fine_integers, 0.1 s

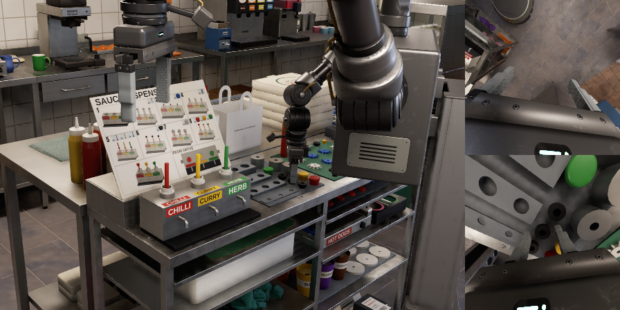R 329 -509 25, 0 0 -100, 27 -96 0, 49. L 387 501 523, 0 0 -100, 0 100 0, 110. Base. Camera 23 1252 746, 27 -90 -34, -95 -30 3
32942,-50917,2495,31096,4267,32,4853,38673,50075,52306,-4,-31415,4,11000,0,0,0

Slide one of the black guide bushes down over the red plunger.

32921,-50880,1953,31092,4276,44,4853,38669,50093,52295,-16,-31419,0,11000,1,0,-2
